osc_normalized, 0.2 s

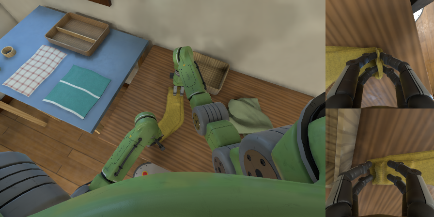R 538 -160 26, -5 1 -100, -97 23 5, 34, tips 18 -25 147, 18 25 147, -18 25 147, -18 -25 147. L 277 14 18, 3 -4 -100, -50 86 -5, 0, tips 18 4 148, 18 -11 147, -18 -8 147, -18 9 148. Base. Head -8 66. Camera 91 -8 804, 40 -6 -91, -14 -99 0

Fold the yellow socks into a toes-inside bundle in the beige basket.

[-0.001, 0.001, 0.009, 0.000, 0.000, 0.000, 0.48, 0.000, 0.000, 0.000, 0.000, 0.000, 0.000, 0.000, 0.000, 0.000, 0.000, 0.000, 0.000, 0.000, 0.000, 0.000, 0.000, 0.000, 0.000, 1.00, 0.000, 0.000, 0.000, 0.000, 0.000, 0.000, 0.000, 0.000, 0.000, 0.000, 0.000, 0.000, 0.000, 0.000, 0.000, 0.000, 0.000]
